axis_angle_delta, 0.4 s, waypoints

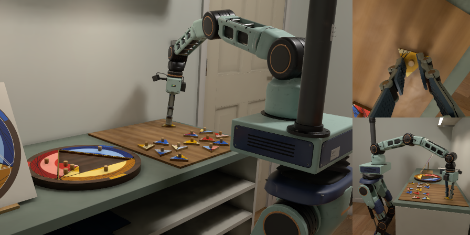R 685 -233 40, 7 6 -100, 68 -74 0, 24. Base. Camera -410 918 410, 66 -72 -22, -73 -68 4

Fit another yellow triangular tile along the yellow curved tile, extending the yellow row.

position: 0.0 0.0 0.0; rotation: -0.17 -0.14 -0.98 0.6; gripper: 0.7
base: 0.0 -0.1 0.0
